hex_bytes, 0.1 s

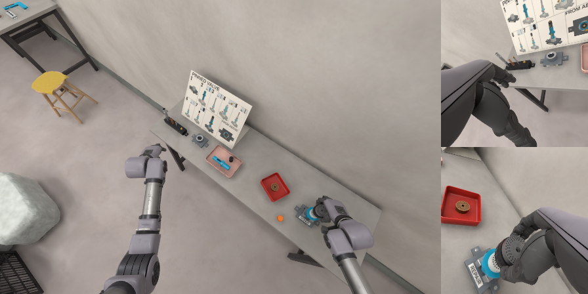R 442 875 123, 0 100 0, 14 0 99, 49, tips 15 14 124, 23 78 125, 5 79 125, -12 43 56, -28 40 50. L -276 817 339, 0 100 0, 4 0 -100, 96, tips 15 12 123, 26 -105 124, 5 -106 125, -16 -106 122, -40 -102 103. Base. Camera 1034, 0 89 45, 100 0 0

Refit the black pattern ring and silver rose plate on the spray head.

80080184D800800800A3E800800800800800800800800800800800800800800800800800800800800800000800800800800800800800800800800800800800800800800800800
